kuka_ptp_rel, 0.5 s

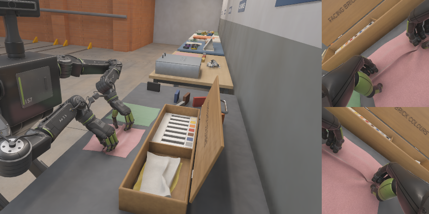R joints 68 20 -83 121 33 -91 85, 408 34 813, 2 11 -99, 98 18 4, 9, tips 17 39 120, 21 61 123, 4 66 123, -12 63 122, -28 66 109. L joints 72 67 -86 140 38 -73 82, 387 200 815, 3 -9 -100, -100 -1 -3, 35, tips 16 -23 123, 21 -71 125, 4 -75 125, -12 -75 122, -28 -77 109. Torso joints 311. Base. Camera 851 -671 1357, -27 88 -39, 94 32 7

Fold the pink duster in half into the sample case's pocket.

R: PTP_REL {A1 -0.22, A2 -0.14, A3 -0.18, A4 -0.50, A5 -0.41, A6 0.37, A7 -0.11}
R: GRIP(25.6)
R: SET_thumb({thumb_x -1.0, thumb_y -12.7, thumb_z 3.7})
R: SET_index({index_x 0.0, index_y 6.3, index_z 2.5})
R: SET_middle({middle_x 0.1, middle_y 2.2, middle_z 2.1})
R: SET_ring({ring_x 0.0, ring_y 4.4, ring_z -0.2})
R: SET_little({little_x -0.1, little_y 4.6, little_z 0.0})
L: PTP_REL {A1 -0.01, A2 -0.29, A3 0.12, A4 -0.91, A5 -0.02, A6 0.46, A7 -0.46}
L: GRIP(33.7)
L: SET_thumb({thumb_x -1.3, thumb_y 8.3, thumb_z 2.1})
L: SET_index({index_x 0.0, index_y 0.9, index_z 0.5})
L: SET_middle({middle_x 0.0, middle_y 2.2, middle_z 0.4})
L: SET_ring({ring_x 0.0, ring_y 3.3, ring_z -0.5})
L: SET_little({little_x -0.1, little_y 2.9, little_z -0.5})
